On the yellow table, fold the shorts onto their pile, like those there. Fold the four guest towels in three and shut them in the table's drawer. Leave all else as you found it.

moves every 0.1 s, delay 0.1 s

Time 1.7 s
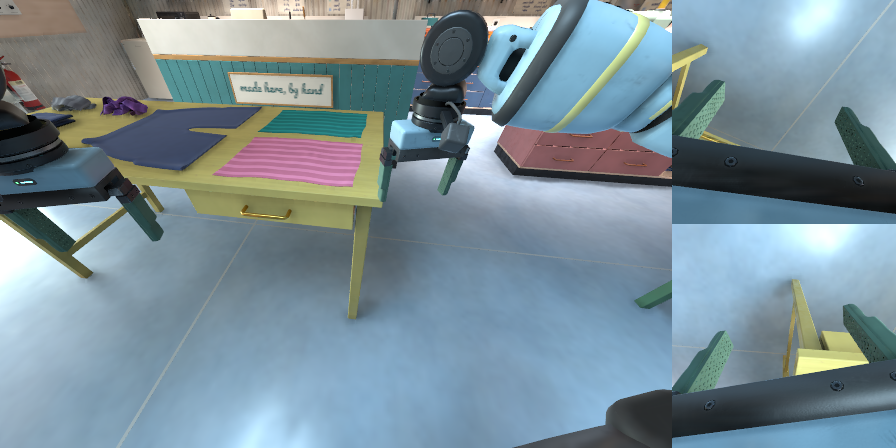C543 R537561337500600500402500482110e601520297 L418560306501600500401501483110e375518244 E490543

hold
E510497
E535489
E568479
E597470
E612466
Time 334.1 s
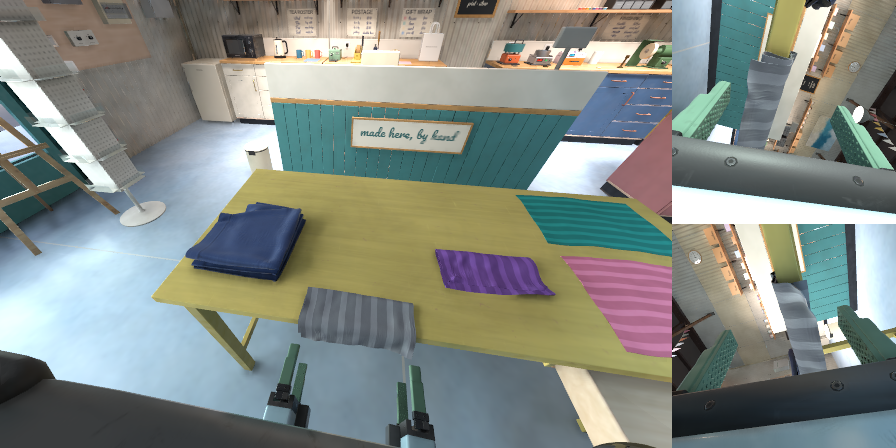C543 R540641284515502599499600498100e602612241 L480642293514502599499400502100e400619227 E509543

R500501500 L500501500
R500500500500500500500
L500500500500500500500
R500501501501500500485 L500501501501500500485
R500502503503500500500e499502497 L500502503503500500500
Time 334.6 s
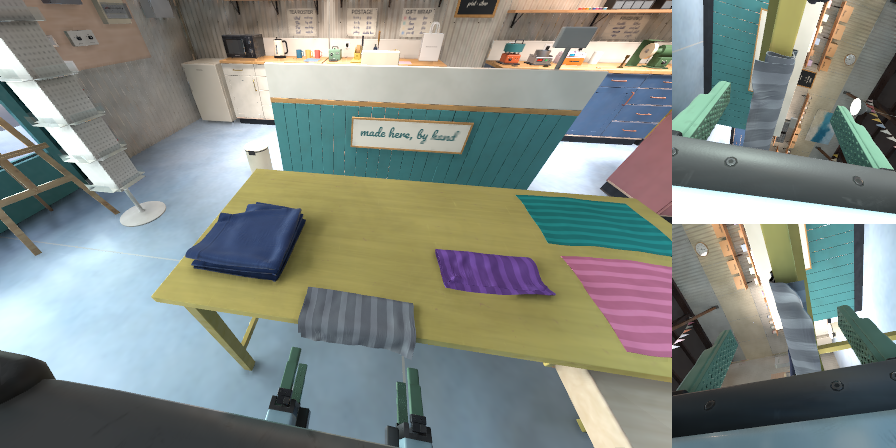C543 R540643284515500599500600500098e601612241 L480643293515500599500400500092e400619227 E509543

R500503506506500499500e497504494 L501503506506500499500
R500505510509500499500e495506493 L502505510509500499500
R501505514511500498500e493507492 L503505514512500498500
R502504516512500498500e492507493 L503504516513500498500
R502502517512500498490e491506494 L503503516512500498490
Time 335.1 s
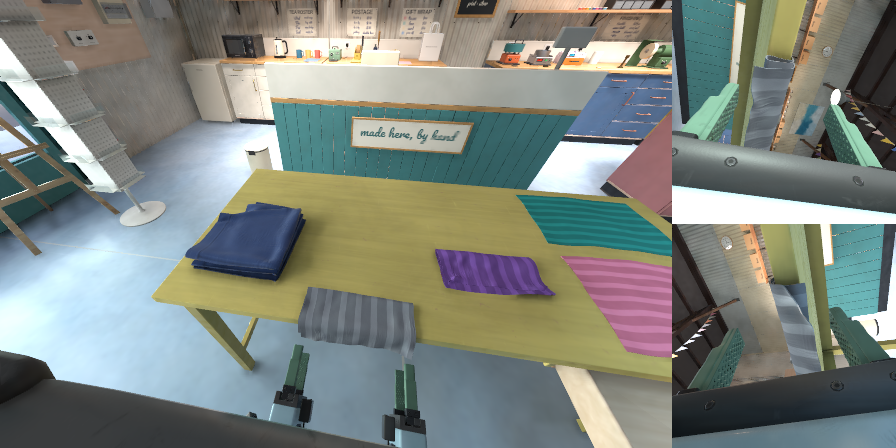C543 R541645290515482597503598518085e598615238 L481645299514481597498402482085e406621232 E509543

R502500518511500498500e492506495 L503501518511500498500
R502499518510500499500e493505497 L503499518509500499500
R502499516507499499500e494503498 L502499516507500499500
R502499512504500499500e496501499 L502499512504500499500
R501500505502500500500e498501500
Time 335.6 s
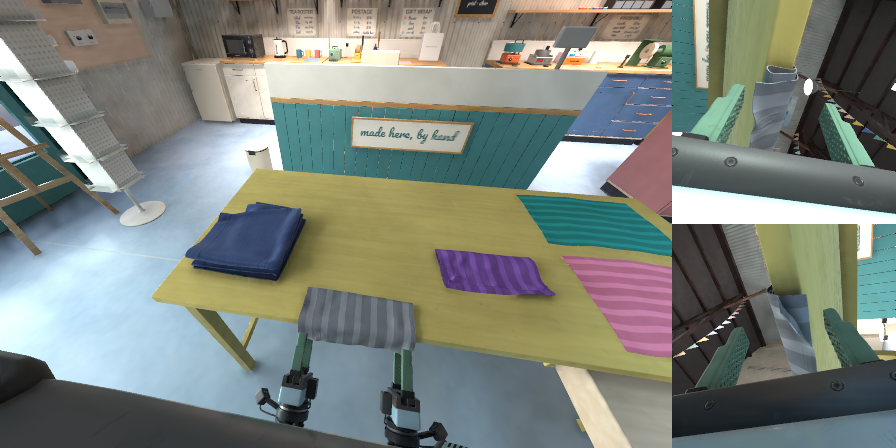C543 R542645299514466593505594534075e595617236 L483645308514466593495406466075e412623239 E509543

hold
R500500500 L500500500
hold
hold
R500500500500500500490 L500500500501500500490
R500498500 L500498500
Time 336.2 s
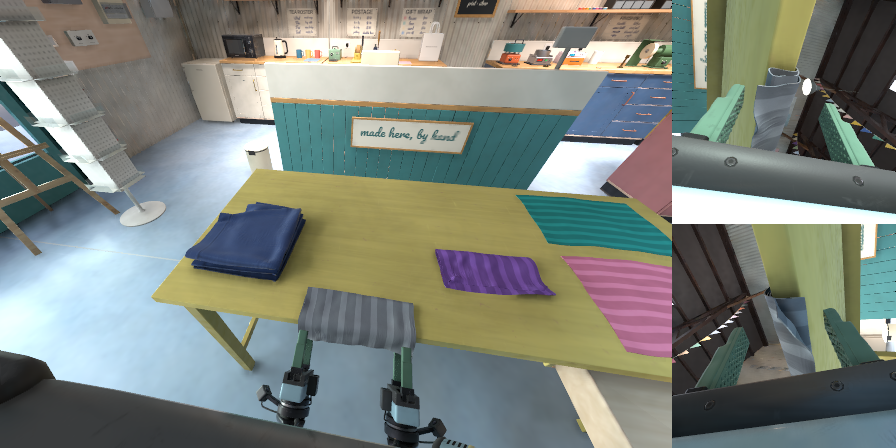C543 R542645299514466593505594534074e595618236 L483644308514466593495406466073e412623239 E509543

R500496501500500499481 L500496501500500500482
R500495501 L500495501
R500495501 L500495500
R500494501 L500495500
R500494500499500500480 L499495501500500500480
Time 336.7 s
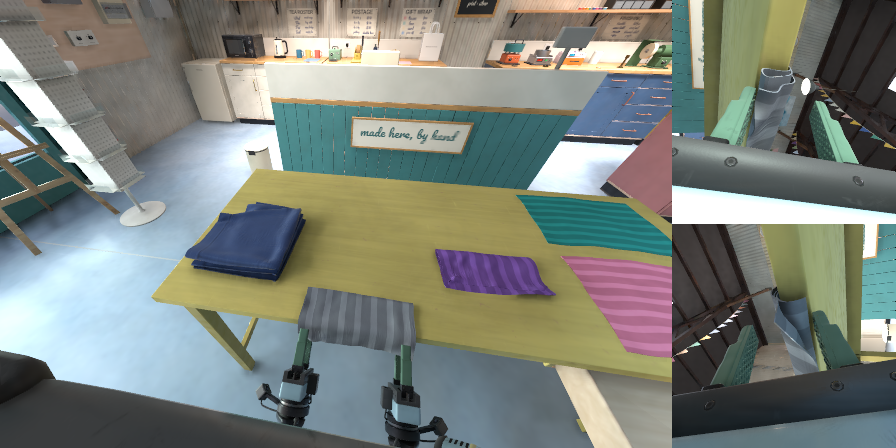C543 R542642300513465593506594534055e596617237 L483642308514466593495406466055e411623239 E509543

R500495500498500501500 L500495501499500500500
R500496500496500501500 L500495500496500501500
R500496500494500501500 L500495500494500501500
R500496500493500501500 L500496500493500501500
R500497501492500501500 L500497501492500501500
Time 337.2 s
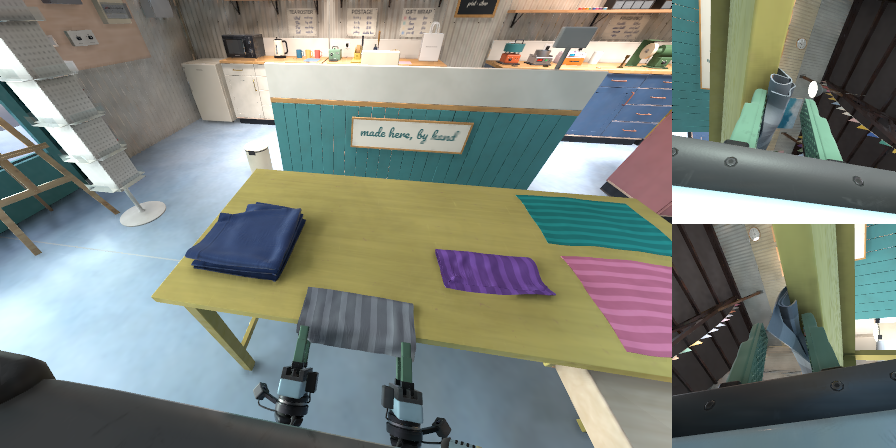C543 R542639300514474596504597526035e599615236 L483639309514474595496404474035e408622238 E509543

R501497501491500501490 L500497501491501502490
R500497501491500501500 L500497501491500502500
R500498501492500501500 L500498501492500501500
R500499500493500501500 L500499500493500501500
R500499500496500501500 L500499500496500501500
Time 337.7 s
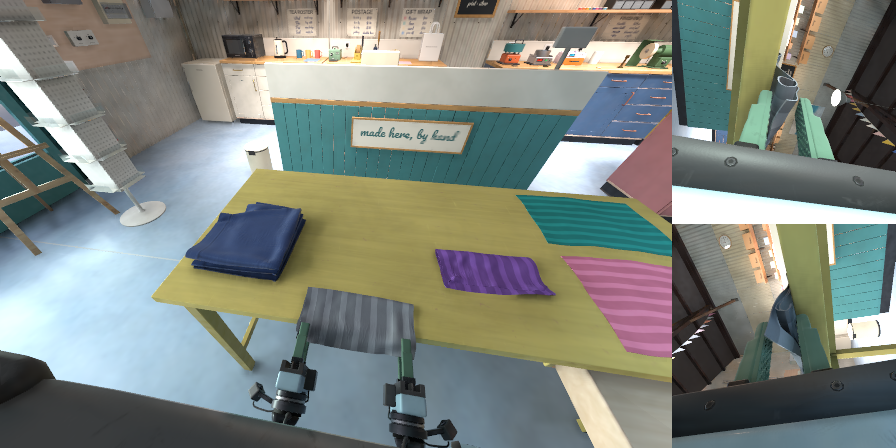C543 R542638300515490598502599510025e603613235 L483638309515489598499401489025e404620236 E509543

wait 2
R500500500500500500500
R500500500499500500491 L500500500499500500491
R500501499498500500500 L500501500498500500500
R500502499497500501475 L499502499497500500477
R500503498497500501500 L499502498496500500500
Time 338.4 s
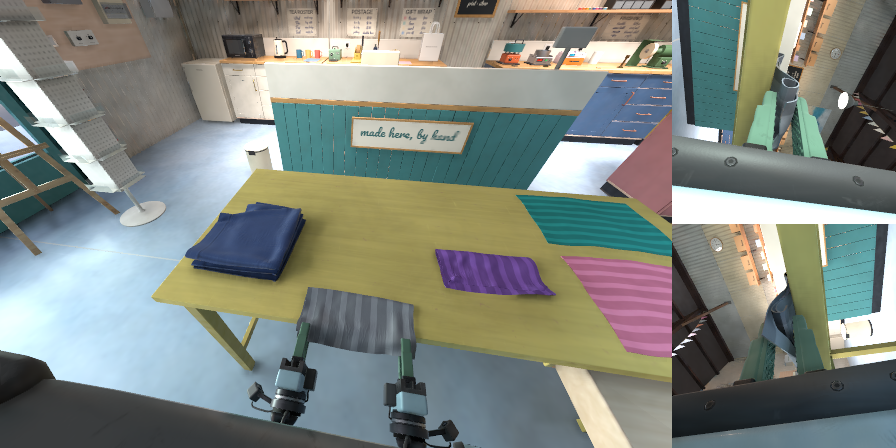C543 R542638300515493599501600507010e604613234 L483638309515493599499400493013e404620235 E509543

R500502498497500501500 L500502499495500500500
R500502499496500501500 L500503499496500500500
R500502500496500500500 L500502499497500500500
L500501500498500501500
hold
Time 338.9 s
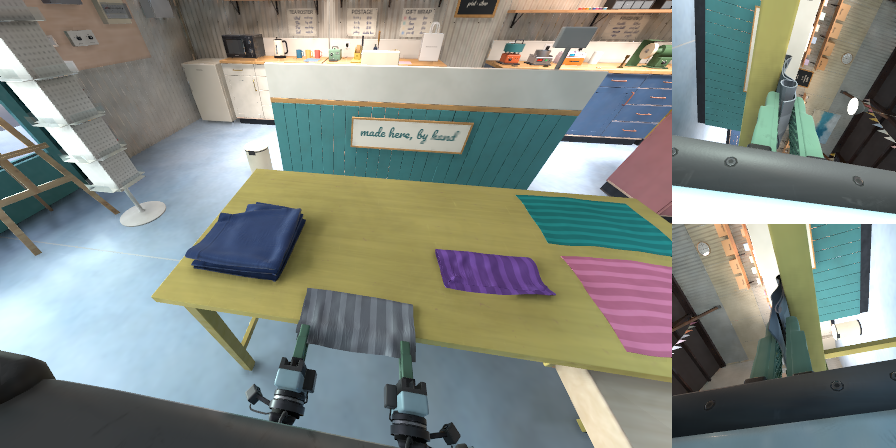C543 R542640299515500599500600500006e605613234 L483639308515500599499400500012e403620234 E509543

hold
hold
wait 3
Le503502488
Le506503478
Le507503475
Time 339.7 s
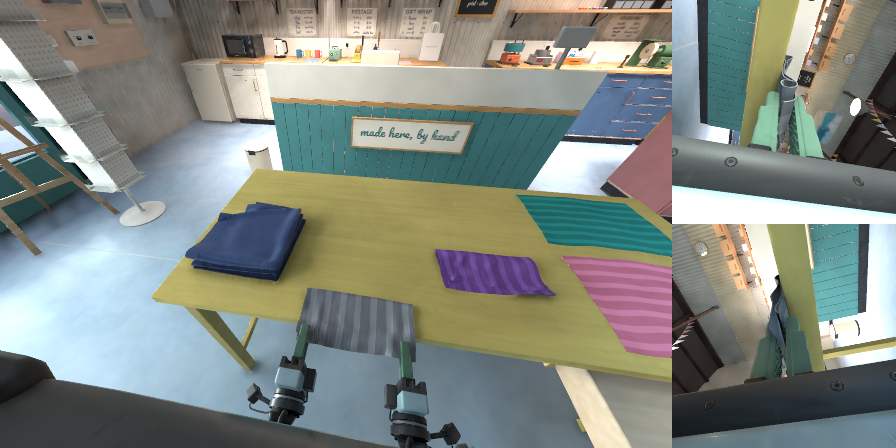C543 R542640300515500599500600500006e605613234 L483640308515500599500400500012e404621229 E509543

L499500500e508503476
R500499500498500501500 L499499500498500500500e507502479
R500495501496500501500 L499495500496500500500e504500484
R500491501493500501500e506494505 L500491501493500501500e503500488
R501487502490500502500 L500488502490500502500e502500492
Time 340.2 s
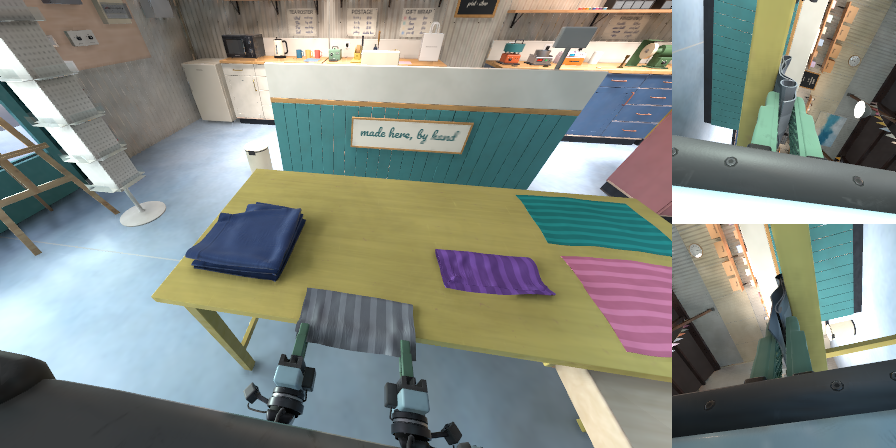C543 R542638300515506599499600494006e606612235 L483638309515506599501400506012e407621219 E509543

R501485503488500502500 L499485503488499502500e501500496
R500484504487500502500 L500484503487500502500
R500484503487500502500 L500484504488500502500
R501483504488500502500 L501484504488500501500
R501483505488500502500 L501484505487500501500
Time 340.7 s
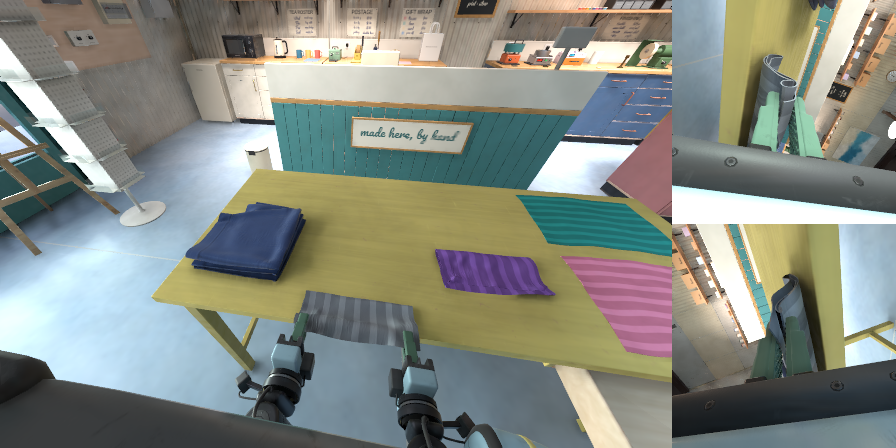C543 R542629302514530594495596471006e610608238 L483629310514529595504404529012e409622220 E509543

R501483507488500502500 L501483507487500502500
R502482509488500502500 L501483508488500502500
R501482509487500502500 L501482509488500502500
R501481508487500502500 L501481508487500502500
R501481506488500502500 L501481506487500502500
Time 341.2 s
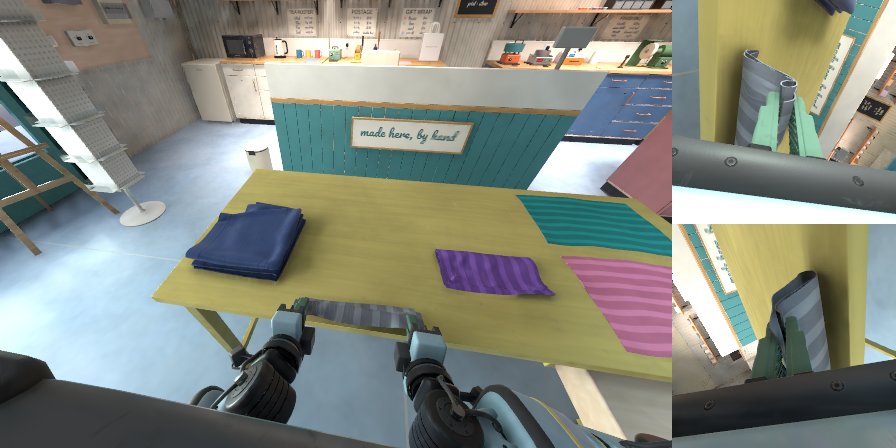C543 R543619306513552585492586449006e610604245 L483619315512552585507414551011e418625232 E509543

R501480504488500502500e496491521 L501480504487500502500
R501479502487500502500e494491522 L500479502488500502500
R500478501487500501500e491492521 L500479501488500502500
R500477500487500501500 L500478500487500502500
R499479499489500502500e494485523 L501478500489500502500e544496522
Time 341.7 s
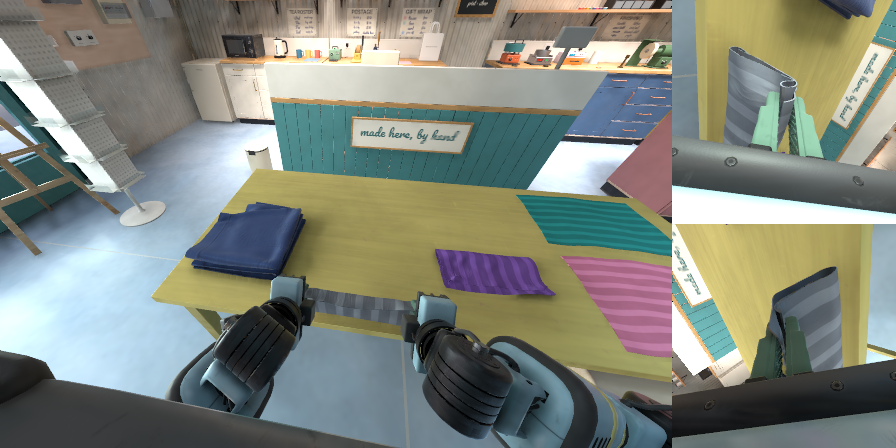C542 R543607307511571570489571430006e606600257 L484607316511571570510429570011e435626249 E509543

R499485499491500502500e505472526 L500483500492500501500e562498494
R501490499494500501500e509471521 L499491498494499501500e556498480
Re506484510 Le528498487
hold
hold
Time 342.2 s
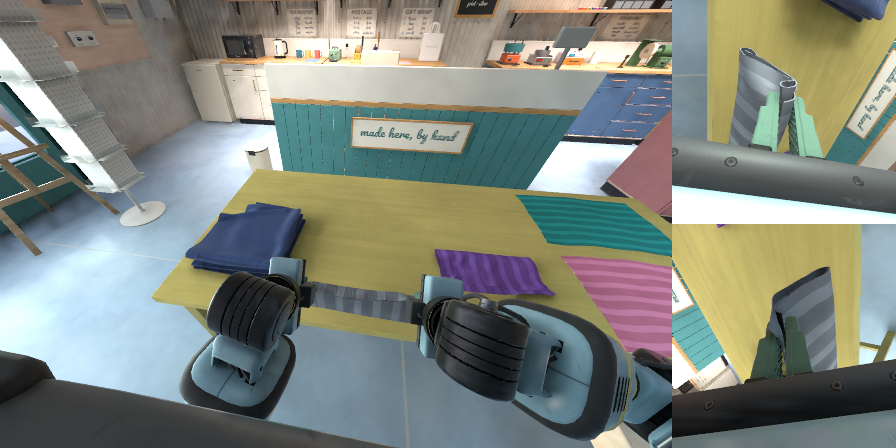C542 R543602307509577563488564424006e608590265 L484602315509577563511436576011e455625245 E509543

hold
hold
hold
hold
R501500499
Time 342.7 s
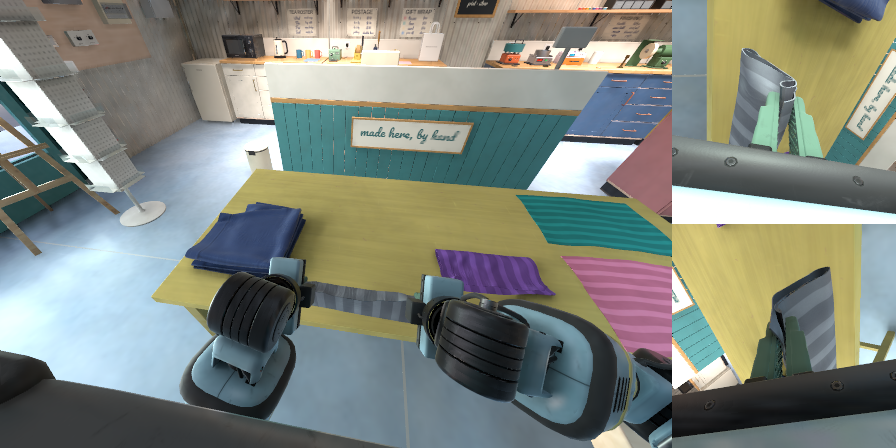C543 R543602307509577563488564424006e608590265 L484602315509577563511436576011e455625245 E509543

hold
hold
hold
hold
hold
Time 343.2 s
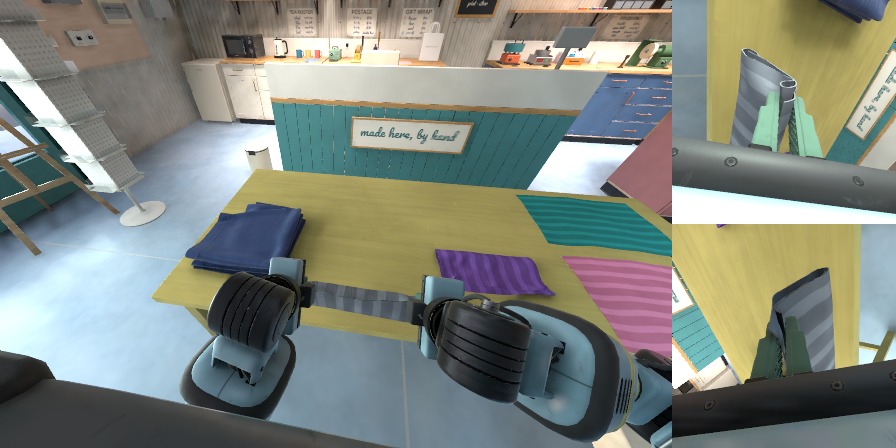C543 R543602306509577563488564424006e608590264 L484602315509577563511436576011e455625245 E509543

hold
hold
hold
hold
hold
B499498500
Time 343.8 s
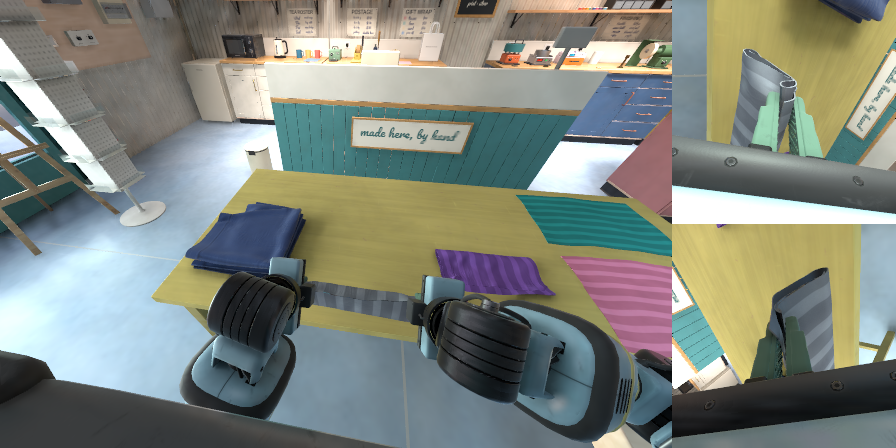C543 R543602307509577563488564424006e608590264 L484602315509577563511436576011e455625245 E509543

B497495500
B494491500
B490487500
L500499499 B488484499
L500499499 B486480499
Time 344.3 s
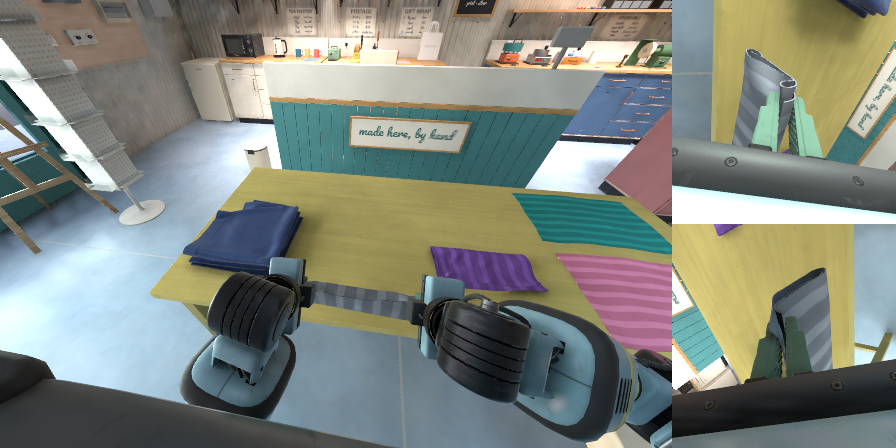C543 R543602307509577563488564424006e608590264 L484602315509577563511436576011e455625245 E509543

B483477499
R501501500 B481474500
B480471500
B478469499
B476467499
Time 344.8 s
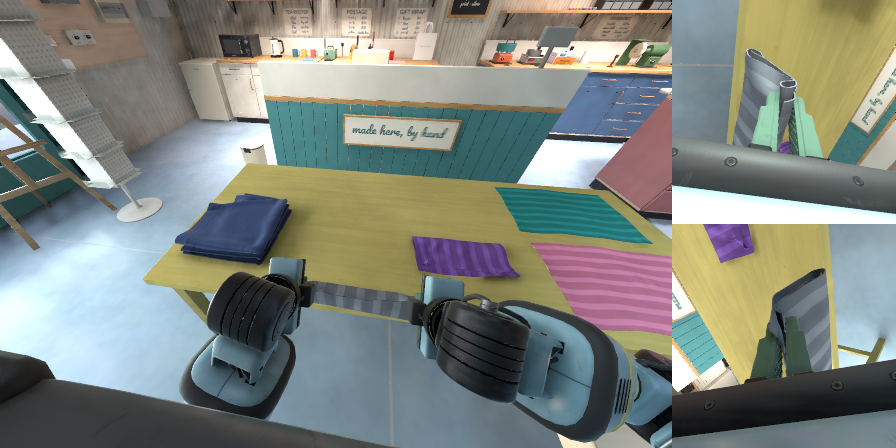C543 R543602307509577563488564424006e608590264 L484602315509577563511436576011e455625245 E509543

B475465499
B474464499
B473463499
B473462499
B473462499
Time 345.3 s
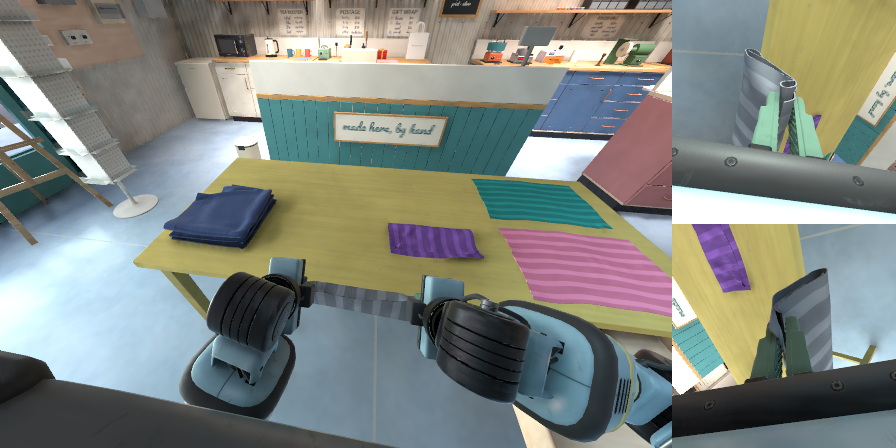C543 R543602307509577563488564424006e609590264 L484602315509577563511436576011e455625245 E509543

B473463499
B474464499
B475464500
B476466500
B477468499
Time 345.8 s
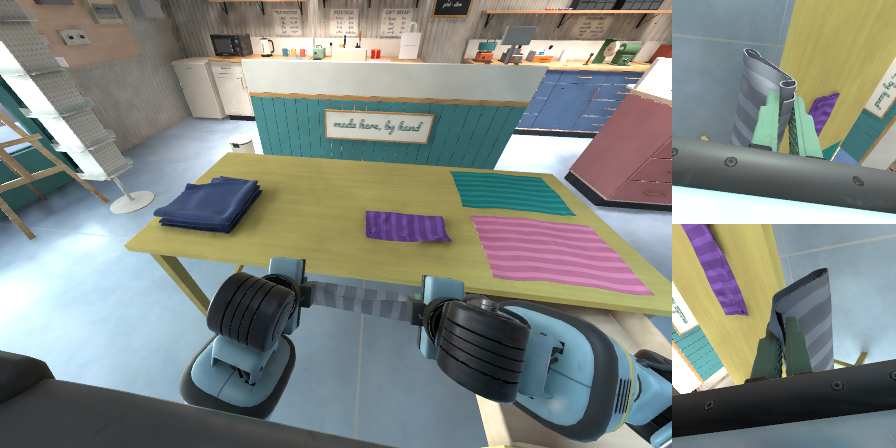C543 R543602307509577563488564424006e608590264 L484602315509577563511436576011e455625245 E509543

B479471499
B480473499
B482475499
B485479500
B488483500
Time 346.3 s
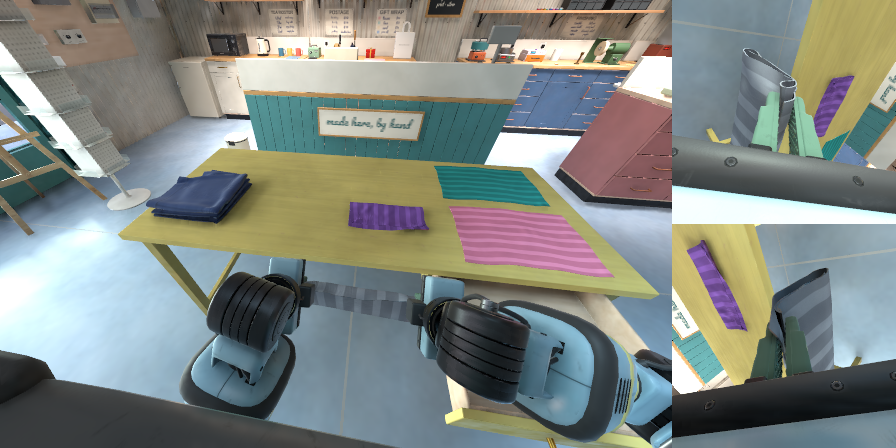C542 R543602307509577564488564424006e608590265 L483602316509577564511436576011e454625246 E508543

B490486500
B493490500
B496494500
hold
R499500501 B500498500
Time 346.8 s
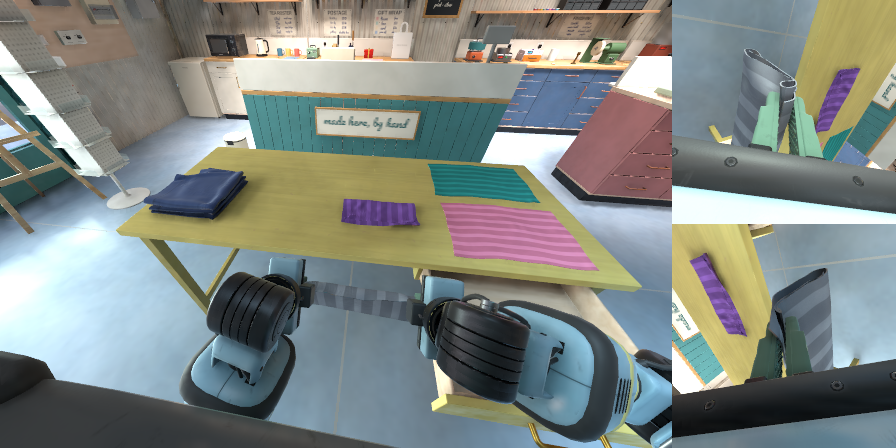C542 R543602307509577564488564424006e608590265 L483602315509577563511436576011e455625246 E508543

B500496500
B500493499
B500490499
B500487500
B499484500
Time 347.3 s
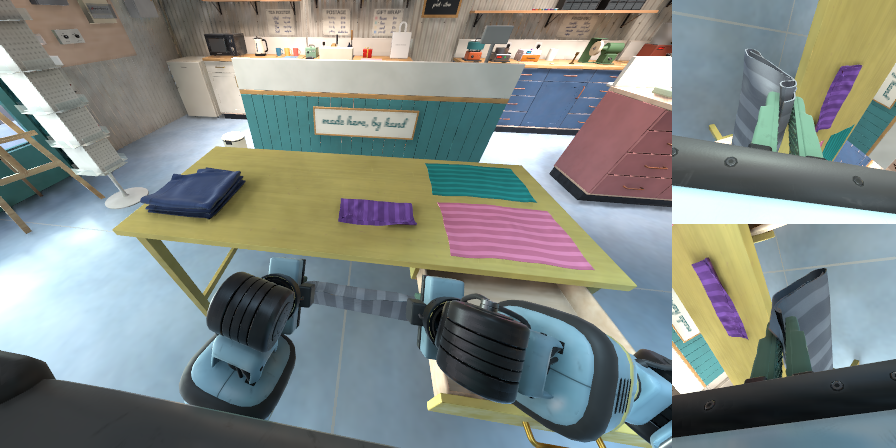C543 R543602307509577564488564424006e609590264 L484602315509577563511436576011e455625245 E509543

B499482500
B500479500
B500477500
B500475500
B500472499
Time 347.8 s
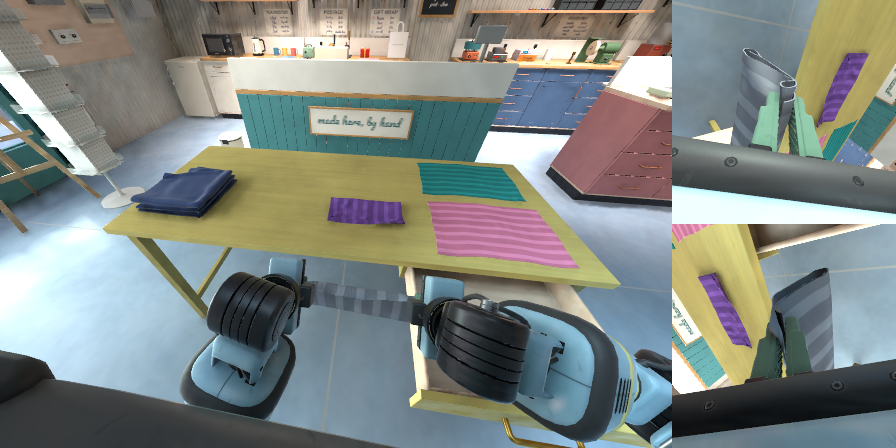C543 R543602307509577563488564424006e608590264 L484602315509577563511436576011e455624245 E509543

B500470499
B500469500
B500467500
B500465499
B500465499
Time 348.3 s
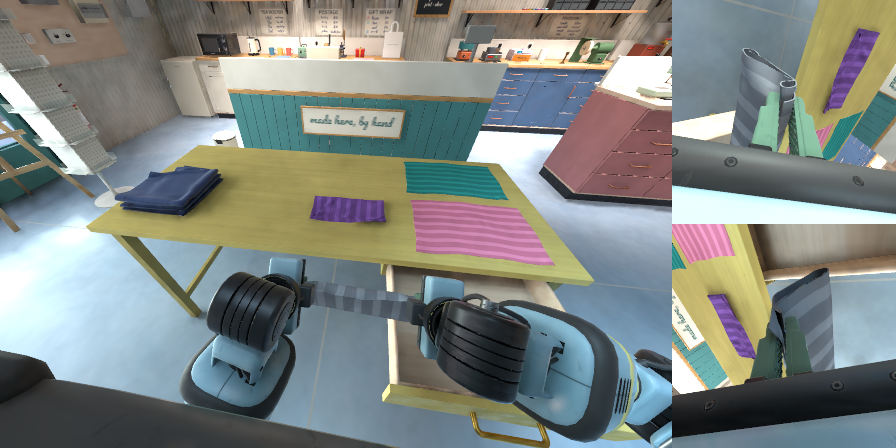C543 R543602307509577563488564424006e609590264 L484602315509577563511436576011e455625245 E509543

B500463500
B500462500
B500462499
B500461499
B500461500
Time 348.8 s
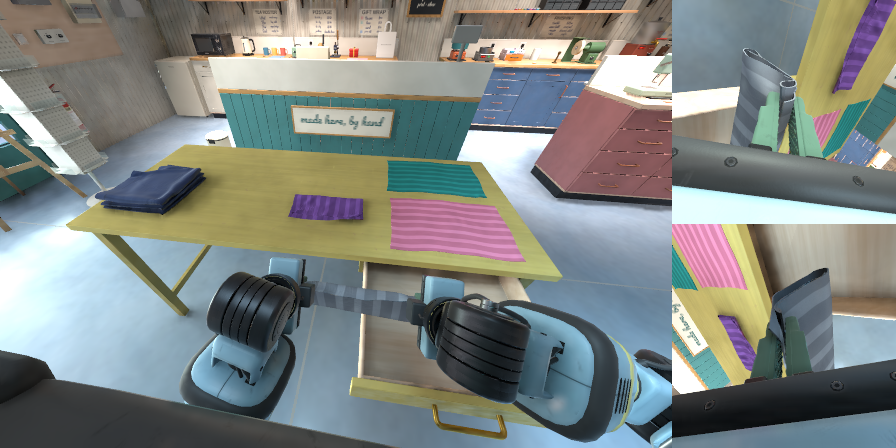C543 R543602307509577564488564424006e608590265 L484602315509577563511436576011e455625246 E509543

B500461500
B500461499
B500461499
B500462500
B500463500
